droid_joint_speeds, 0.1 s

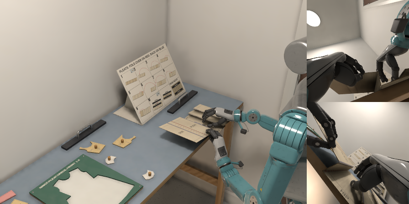R joints 5 2 -12 109 25 -23 -23, 544 -96 26, 66 26 -71, 66 26 71, 22, tips 14 29 124, 21 65 125, 4 66 125. L joints 11 9 -42 78 23 54 -9, 476 5 46, 86 -51 -3, -9 -9 -99, 0, tips 15 -44 121, 27 -51 123, 5 -58 124. Torso joints 258. Base. Camera -130 1274 1056, 50 -69 -52, -81 -59 0

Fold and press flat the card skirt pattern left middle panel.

[0.00, 0.00, 0.00, 0.00, 0.00, 0.00, 0.00, 0.52, 0.000, 0.000, 0.000, 0.000, 0.000, 0.000, 0.000, 0.000, 0.000, 0.07, 0.00, -0.06, -0.13, -0.14, -0.10, -0.11, 1.00, 0.000, 0.000, 0.000, 0.000, 0.000, 0.000, 0.000, 0.000, 0.000, 0.000, 0.000, 0.000, 0.00]
